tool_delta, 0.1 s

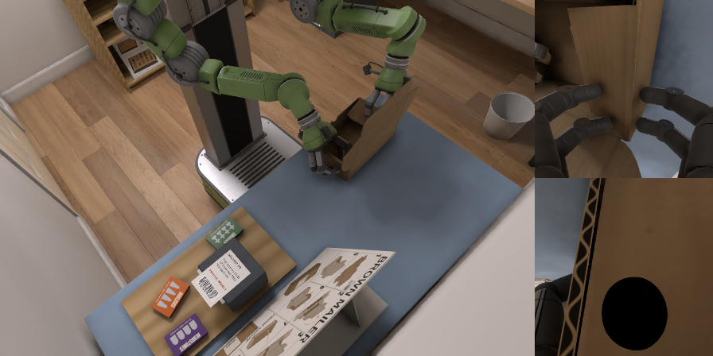R 115 917 571, 46 67 -59, 74 7 67, 5, tips 18 -9 128, 18 13 126, -18 12 128, -18 -9 129. L 250 887 721, -15 88 -44, 65 43 63, 37, tips 18 22 130, 18 -31 135, -18 -20 131, -18 21 130. Base. Camera 939, -8 85 52, 100 9 0

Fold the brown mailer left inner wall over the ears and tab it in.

R509498507500497499495t500509493i500488493m500482488r500518487 L500504508479493505498t500495499i500502498m500506498r500494498 B500500500
